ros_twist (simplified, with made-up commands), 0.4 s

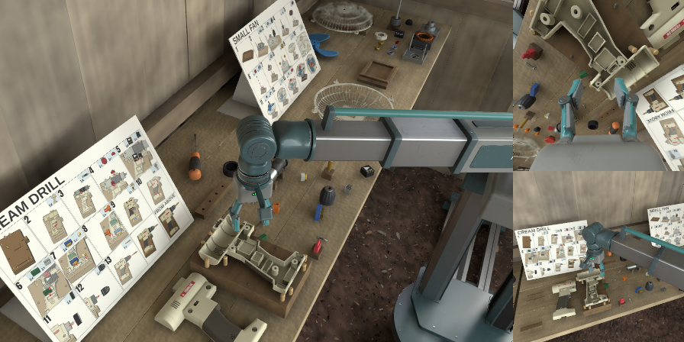R 488 -583 122, 0 0 -100, 70 -71 0, 54. Base. Camera 1135 -275 920, -67 -31 -67, -46 89 5

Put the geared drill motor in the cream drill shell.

twist: {linear: {x: -0.108, y: -0.116, z: 0.049}, angular: {x: 0.00, y: -0.01, z: -1.31}}
gripper: {position: 0.054}
cmd_vel: {linear: {x: 0.000, y: 0.000}, angular: {z: 0.000}}
